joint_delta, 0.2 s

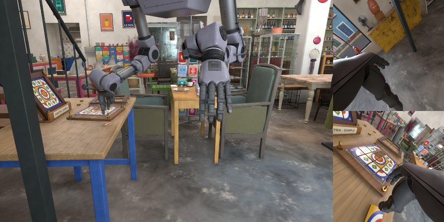R joints -30 5 100 -21 -102 141, 113 -392 854, -4 -3 -100, -75 -66 5, 58, tips 15 10 124, 24 83 126, 5 83 125, -11 40 65, -27 38 57. L joints -33 -1 133 -19 -67 32, 280 320 1005, 0 0 -100, -86 -50 0, 96, tips 15 12 123, 26 -105 124, 5 -106 125, -16 -106 122, -40 -102 103. Torso joints 640. Base. Camera 783 589 1162, -75 -61 -27, -63 78 -1

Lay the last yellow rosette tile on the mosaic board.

R520439471433550459499t500501500i500500500m500500500r500500501l500500502 L501499500501500499500i500500500m500500500 B500500500
